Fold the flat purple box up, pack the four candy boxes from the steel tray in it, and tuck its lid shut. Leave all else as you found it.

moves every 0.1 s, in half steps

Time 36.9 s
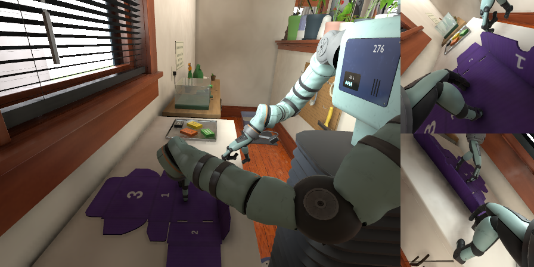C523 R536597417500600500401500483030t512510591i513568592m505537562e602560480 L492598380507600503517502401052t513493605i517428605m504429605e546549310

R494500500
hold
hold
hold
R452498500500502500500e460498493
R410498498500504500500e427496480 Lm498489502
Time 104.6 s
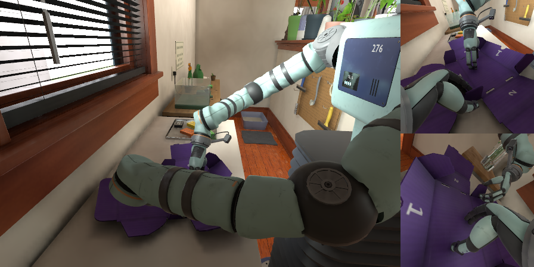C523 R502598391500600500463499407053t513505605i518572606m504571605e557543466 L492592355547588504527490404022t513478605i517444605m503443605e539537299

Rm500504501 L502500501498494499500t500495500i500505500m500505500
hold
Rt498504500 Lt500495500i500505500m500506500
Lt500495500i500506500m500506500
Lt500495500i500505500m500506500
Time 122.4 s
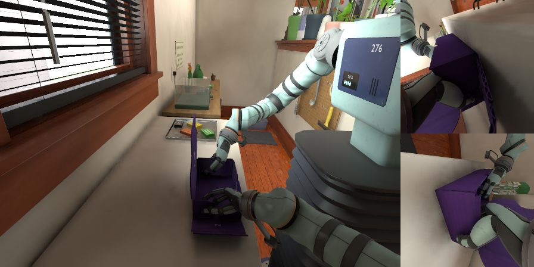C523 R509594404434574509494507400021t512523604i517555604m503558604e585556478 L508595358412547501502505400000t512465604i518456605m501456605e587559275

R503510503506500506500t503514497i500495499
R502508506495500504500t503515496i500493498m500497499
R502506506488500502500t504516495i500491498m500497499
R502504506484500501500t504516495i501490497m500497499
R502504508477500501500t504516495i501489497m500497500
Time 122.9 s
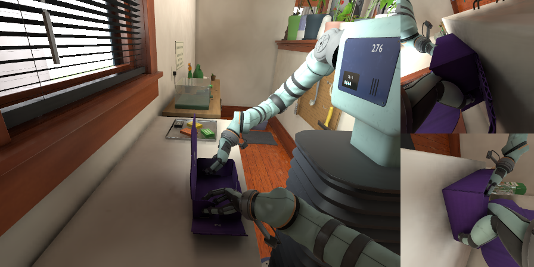C523 R510595406431572505494501400015t511527603i517555605m503554603e588556480 L508595358412547501502505400000t512465604i518456605m501456605e587559275

R501504510477500501500t505516495i500488497
R502504506496500501500t505516495i499486496m500495499
R501504502518500503500t506516494i499484495m500493497
R501504502518500511500t506517494i500483494m501492497
R501504502508500520500t506518493i500483494m501492497
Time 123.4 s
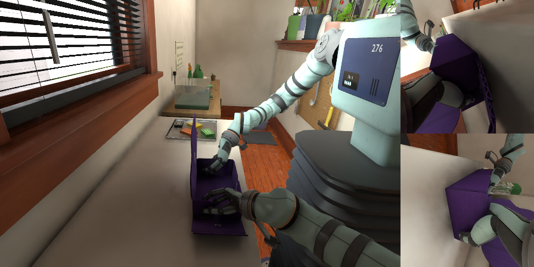C523 R510595406429570503495499400011t511530603i517554605m503553604e591557481 L508595358412547501502505400000t512465604i518456605m501456605e587559275

R501504502503500524500t506519492i499483493
R501504502503502524500t506521491i499482493m500493497
R501506504503502516500t505522490m500493497
Rt502524489i499483493m500494498
R501510504500498508500t502525488i498483493m500494498
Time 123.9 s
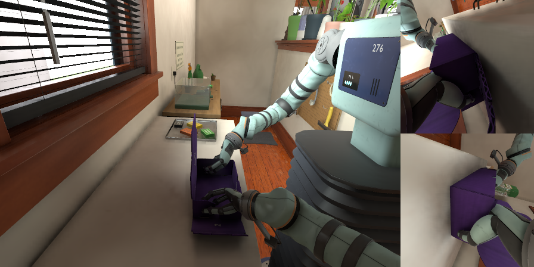C523 R509595406419559505494500400007t514530603i519550604m504550603e596560478 L508595358412547501502505400000t512465604i518456605m501456605e587559276

R503508503500498508500t502526487i498482492m500494498
Rt503527486
R501502502t503528486m500494497
R502496501t503529485i496483492m500494497
R502496501i496482491
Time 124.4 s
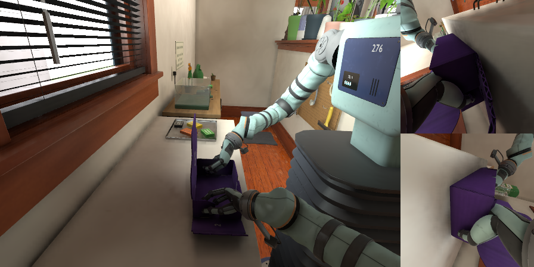C523 R509594406419559506493501400005t514531603i521548604m504548603e596560478 L508595358412547501502505400000t512465604i518456605m501456605e587559275

Rt503530484m500493497
hold
R500498500t503530483i497481490
hold
hold
R500504500t502526487i498483492m500494497
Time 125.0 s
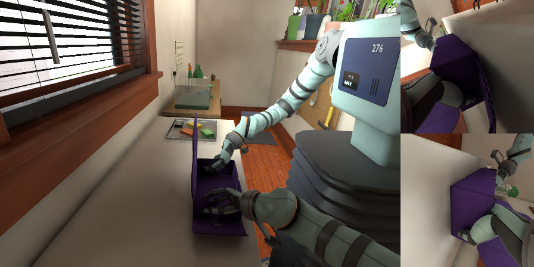C523 R510594406419558506493501400005t515531603i518548604m504549603e597561478 L508595358412547501502505400000t512465604i518456605m501456605e587559276

R498512499t501523489i499485493m500495498
R498516499t501521490i498487494m500496498
R500518500t501520491i496490495m500497499
R500520500t501519492i496491496m500498499
R498522501
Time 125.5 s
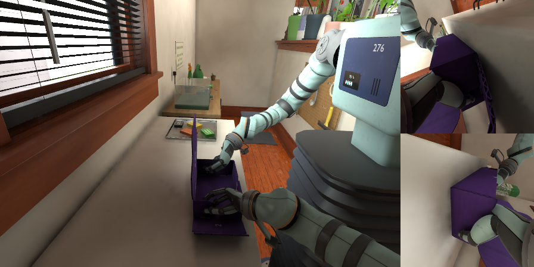C523 R510595406420559506493501400005t512530603i518546604m503548603e596561477 L508595358412547501502505400000t513465604i518456605m501456605e587559276

R499522502t502518493
Ri499492497
Rm500499499
Rt504518493
Rt504517494m500499500 Lt504473486i498519490
R499518502t504516494i500493497 Lt503476488i498517491m503509495
R499520502m500499500 Lt503478489i498516492m503508495
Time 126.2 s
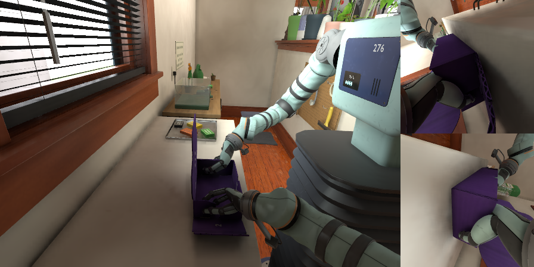C523 R510596406420560506493501400005t511529603i518546604m503548603e596561477 L508595358412547501502505400000t513466604i518456605m502456605e587559276

Lt503480491i498514493m503508496
R499518504t503515494i499494497 Lt502481491m502507496
R501510502 Lt502481492i497512494
R498504501 L495512497t501481492i494510495
R485502500t503515495 L485512498m500506497
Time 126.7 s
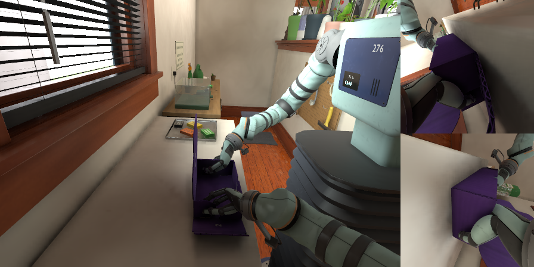C523 R509595406420559506493501400005t512529603i517546604m503548603e596561477 L508595358412547501502506400000t513466604i518456605m504456605e587560276

R471502502t503515495 L470512499t501482493
R463504503t502514495 L458510498
R461504503 L453510498i501513495
R461504503 L455510497
R464504505t501513495 L458510498t501488496i502511496m500505498
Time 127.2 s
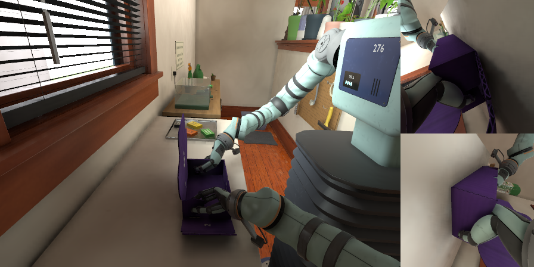C523 R502595406419558506493501400005t513530603i517547604m503549604e589559477 L500595358411546501502505400000t513465604i515455606m504455606e581559277

R476506503 L470510497t500496499i501504499m500502499
L482512495t500501500i499500500m500499500
Lt500501500i498499500m500499500
Lt500502500i499498500m500498500
Lt500502499i499498499m500497499
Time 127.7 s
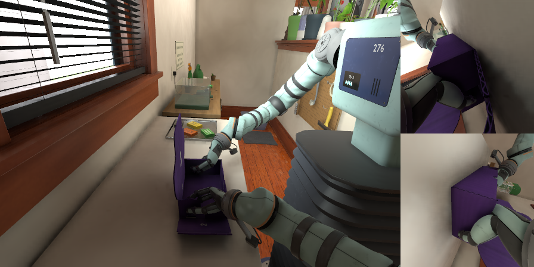C523 R499595406419558506493501400005t513530603i517547604m503549604e587558477 L498595358411546501502505400002t513468604i515453606m504453606e579558278

Rt499513495 Lt500505499i499494499m500493499
Lt499512500i501491500m500490500
Lt499513500i501492500
Lt499509500
Lt500502501i502498500
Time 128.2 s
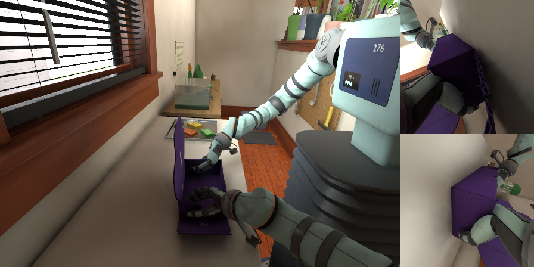C523 R499595406419558506493501400005t513530603i517547604m503549604e587558477 L498595358411546501502505400023t512480604i516444605m504444606e578558278

Lt500498501
hold
hold
hold
hold
L493506496
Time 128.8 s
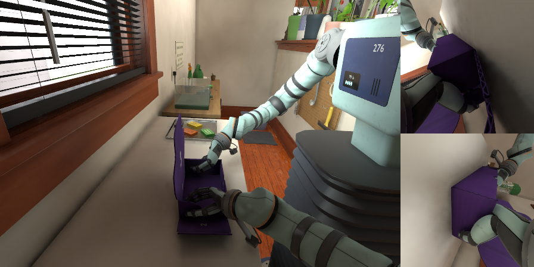C523 R499595406419558506493500400005t512530603i517547604m503549604e587558477 L498595358411546501502505400022t512478605i517444605m504443606e578558278

Rt498513496 L493486496
L492460494t500502500i500498500m500498500
L494436487506504494500t500505500i500495500m500495500
Rt499514495i500491497m501496499 L503426474510508478500
L510442449510510470500
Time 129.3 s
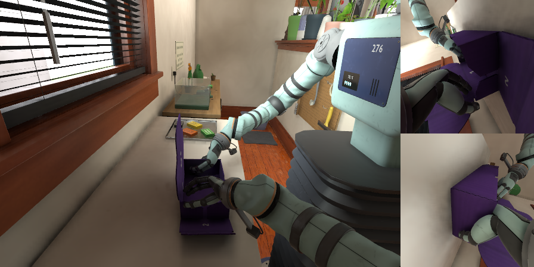C523 R499595406419558505494500400005t511531604i517547604m503549604e586558477 L497583355414551505499509400029t512482605i517440605m504439606e572548269

L516464428511510467500
L514478416511510467500
L507486412510510465500
L495496409510508465500
L485504409511506467500
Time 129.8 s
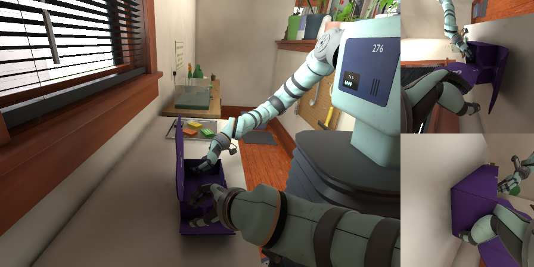C523 R499595406418558505494500400005t512530604i518547604m504549604e587558477 L500578334434573519494520402032t512483605i517439605m504438606e565514254

L479514412511506467500
L480530422510508465500
L484554455506508473500
L488568489503504482500
L495548504
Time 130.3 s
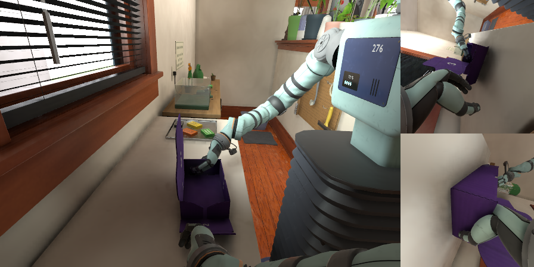C523 R499595406418558505494500400005t512530604i518547604m504549604e587558477 L497590320456585530494531405032t512483605i517439605m504438606e553504260

L501516502499500498500
hold
hold
L506486519504498501500t500501500i500499500m500499500
L513476536509496501500t500505500i500495500m500495500
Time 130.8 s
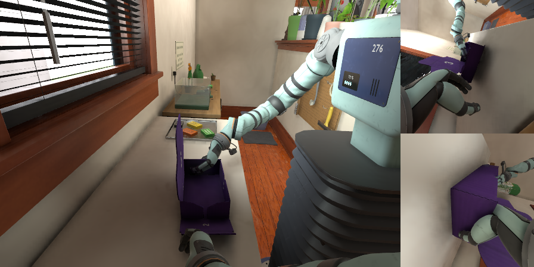C523 R499595406418558505494500400005t512530604i518547604m504549604e587558477 L497592321457585531495532405032t512483605i517438605m504438606e553506260

L519474542511496501500
L519474542511496501500m500494500
L515472541511496501500
L513474542513496500500m500497499
L512476545513496500500
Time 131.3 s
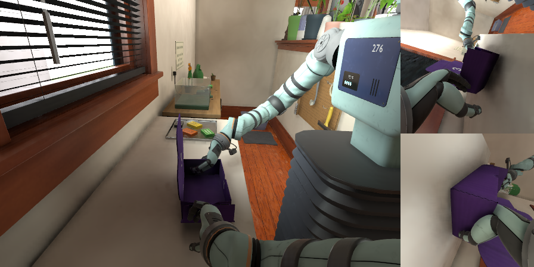C523 R499595406418558505494500400005t511530604i518547604m504549604e586558477 L501585332455581538499542409042t512488605i517434605m504433605e556508258

L508478548513496500500
L503482549511496503500m500499500
L498486549511496503500
L497490551513496500500m500501501
L497496551511496501500
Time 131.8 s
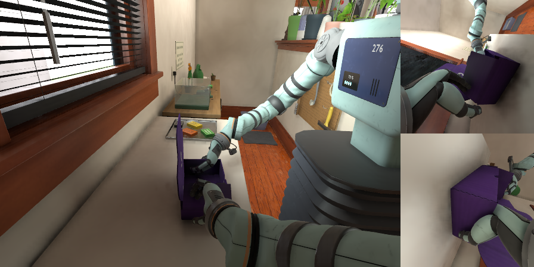C523 R499595406418558505494500400005t511530604i518547604m504549604e586558477 L502581344453576544502551414042t512488605i517435605m504431605e557516259

L497502551509498501500i501497500m500502500
L494510550506498500500
L494520544
L497528537498498501500t500498500i500501500m500502500
L499524523489498505500t501494499i500504500
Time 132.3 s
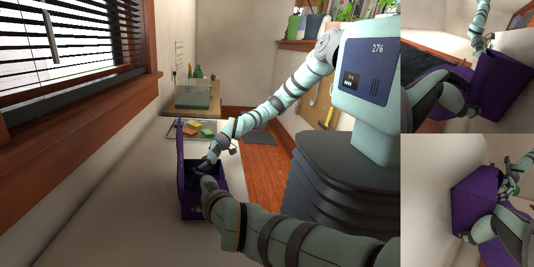C523 R499595406418558505494500400005t511530604i518547604m504549604e586558477 L500585358451574547504555417042t512488605i518433605m504434605e555528266

L500514513478496509500t501487498i500509499m500504499
L500506508474494510500t501490498i500507499m500502499
L502506508473494508500t501496500i500503500m500501500
L502508508471496509500m500499501
L501510510467498508500t502497500
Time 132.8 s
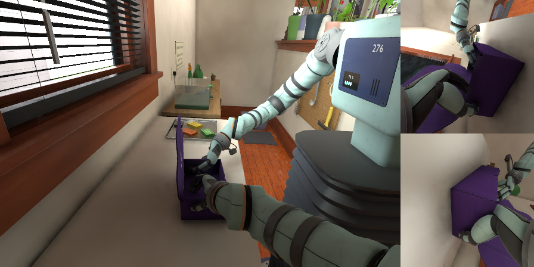C523 R499595406418558505494500400005t511530604i518547604m504549604e586558477 L500588359444578527503535406034t512484604i518438605m504436605e560536267

L501512510467498508500t502493499i500504500m500502500e509534522
L500514508467498508500m500503500e508534525
L502514506469498509500t502491498i500505499m500504499e501526523
L502514506471498509500t503489498i500504499m500503499
L501514504473498508500t503488498i500504499m500503499
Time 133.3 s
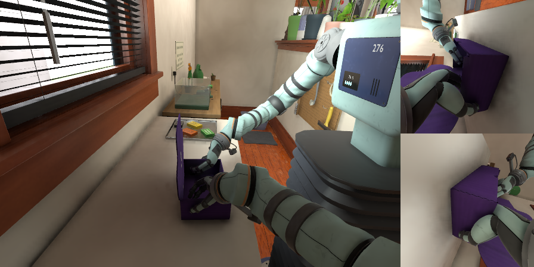C523 R499595406418558505494500400005t511530604i518547604m504549604e586558477 L500592359438578505503509400029t511482604i518441605m504439605e561543273

L501514504475500508500t503488498i500504500
L503514503478500509500t503487498i500504500m500502500
L502512501481500508500t503487497i500504499m500503500
L503510497494500506500t503485497i500505499m500503500
L503506495506500505500t503485496i500506498m500504499
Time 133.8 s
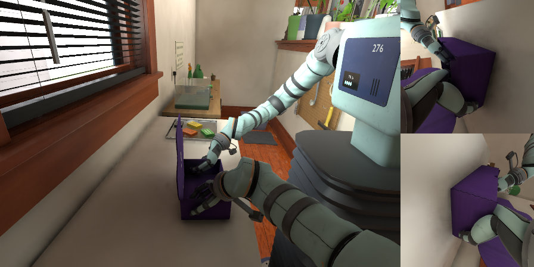C523 R499595406418558505494500400005t511530604i518547604m504549604e586558477 L500595359432573490504490401022t512478604i517445604m504443604e562547276

L503504495514500504500t503485496i500507498
L501502496517500501500t503485496i500509498m500503500
L502502493523502499500t504485496i500510498m500503500
L501502491523502501500t504484496i500512497
Rt500514495i499492497m500496498 L501502496505500503500t504484495i500514496m500504499
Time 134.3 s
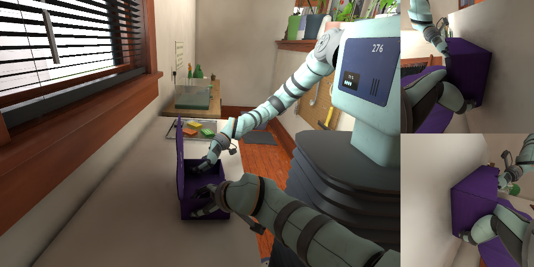C523 R499595406418558505494500400005t511530604i518547604m504549604e586558477 L500595357430572503504507400015t511472603i518444605m504446604e567547272

L502502499485500505500t504484495i499516495m500506498
L501502502485500513500t505484494i499517494m500507497
L501502502494500521500t505483494i499518494m500507497
L502502499497500524500t505481493m500507498
L500502500499500523500t505479492i499518494
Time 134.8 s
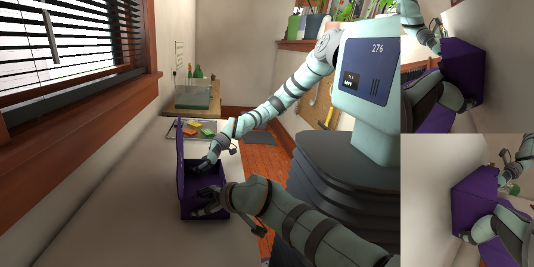C523 R499595406418558505494500400005t511530604i518547604m504549604e586558477 L500595357423564497504500400012t512472603i517446605m503448603e572552274

L499504498499500517500t504477491i499518493m500506498
L501506498t503475489
Lt502474488i500517493m500505498
hold
Lt503473487m501506498
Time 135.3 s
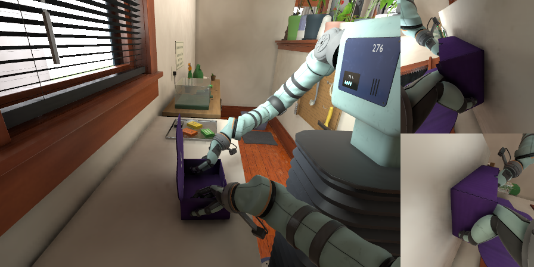C523 R499595406418558505494500400005t511530604i518547604m504549604e586558477 L500595357420559496505499400009t513471604i515449604m503450603e573554275

L499504498t503472486i501518492m501506497
L499500498t503471485
L500494500t504470485i502519492m500507497
L500494500t504470484i503519491
hold
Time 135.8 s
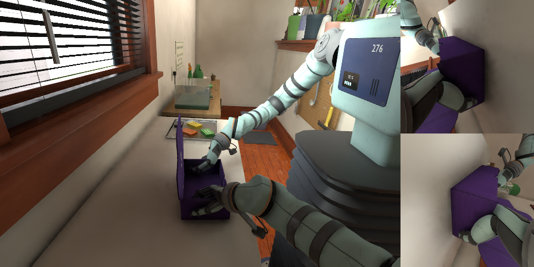C523 R499595406418558505494500400005t511530604i518547604m504549604e586558477 L500594357419559496505499400008t515471604i515450604m504451603e574554275

Lt501472486i499518492m500506497
Lt501469483i496519491m500506497
hold
hold
L501504502t501471485i502517492
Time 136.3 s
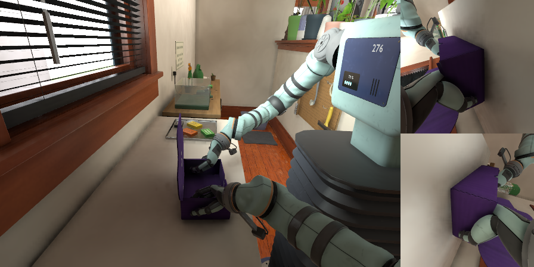C523 R499595406418557505494500400005t511530604i518547604m504549604e587558477 L500594357418557496505499400006t515471603i515451604m503452603e574554275

L501510502t500475488i502514494m501504498
L501512502t500477489i503512495m501503498
L501516502t501478491m501502499
L501520502t501480491i500510496
L500522500t502481492i499508497m500501500
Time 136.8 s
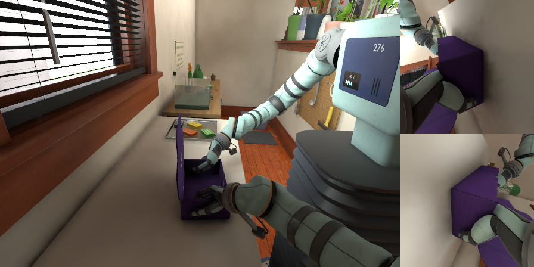C523 R499595406418558505494500400005t511530604i518547604m504549604e586558477 L500595357419559495506499400005t513472604i518455603m504453602e574554276

R497504503 Lt502481492i499505497
Lt503481493i500505498m500499501
L498516501t504482493
hold
hold
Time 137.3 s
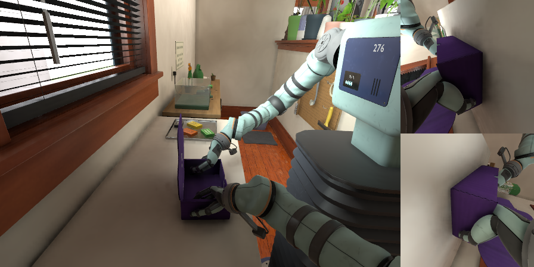C523 R499595406418557505494500400005t511530604i518547604m504549604e586558477 L500596357420560494506499400006t510472603i517455603m504453603e573554276

hold
R496498501499490504500t500507498i500496499m500498499 L499504498t502491498i500502499
R496494499499482504500t500499500i500499500m500499500 L499492498t500499500i500499500
R498494499499486504500i500501500m500501500 L500492500t500501500m500499500
Rt499500499i500502500m500503500 L500494500t499501500i500499500m500498500
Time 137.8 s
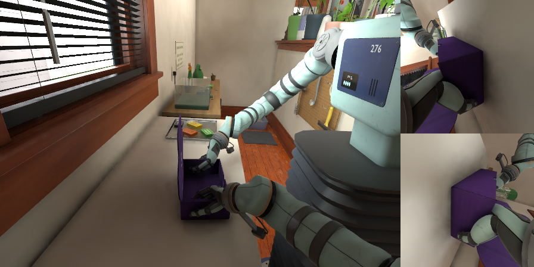C523 R498595406418557499502500400008t512527604i518547604m504548604e582553480 L500595357419558495505499400009t511474604i518453603m504452603e574555275

R502496501t499500499i500503500m500504500 Lt499502499i500498500m500497500
R502494501t499499499i500504500m500504500 L504494499t499502499i500497500m500496500
R505480503t500494500i500507500m500506501 L506480498t500505500i500493501m500494501
R509462503t500493500i500507500m500505501 L510460497500502500500t501503500
R515444500t501495501i500506501m500504501e505490515 L512436498500500487500t502507501i500490502m500491502
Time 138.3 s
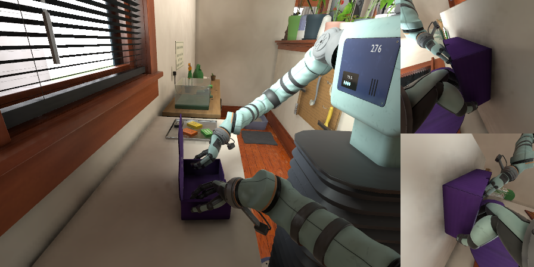C523 R499589406417556498503500400021t512522604i518555605m504556605e583552483 L501589357419558496504499400020t511478603i518447604m504445604e574553273

R517430501499502498500m499503501e505490515 L515420500503500474500t502503501i500494501m499495501
R517430514495512491500e510492514 L517418487502500466500t501507501i500490501m499491501
R515436527489520485500e517494514 L518424471502500464500t501502500i500496500m500497500
R512456546486524481500 L520434454502502464500t500506500i500492500m500493500
R507474565485528479500 L519444440501502462500t500501500i500498500m500499500
